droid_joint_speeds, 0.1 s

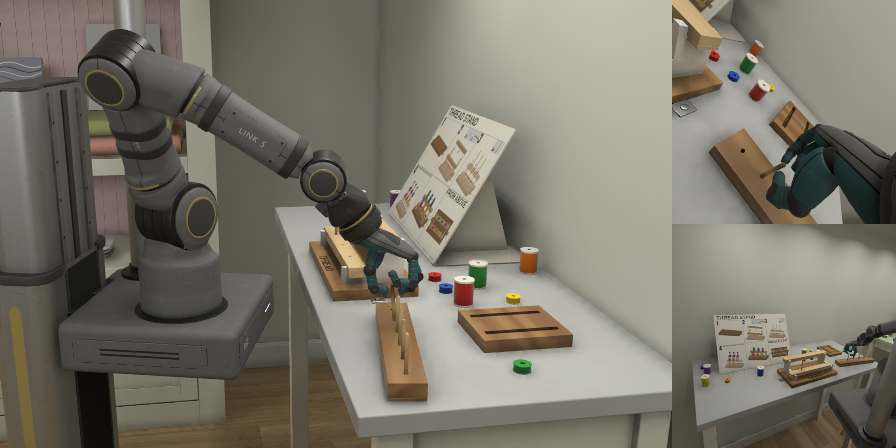R joints -63 -30 -76 136 -29 20 -10, 408 -57 64, 0 0 -100, 97 25 0, 6, tips 14 26 90, 15 53 92, 6 36 62. Torso joints 495. Base. Camera 455 -1139 465, -12 96 -26, 99 12 0

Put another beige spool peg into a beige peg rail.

[0.00, 0.00, 0.00, 0.00, 0.00, 0.00, 0.00, 1.00, 0.010, 0.020, 0.000, 0.010, -0.020, 0.000, 0.000, 0.000, 0.000, 0.000, 0.000, 0.000, 0.00]
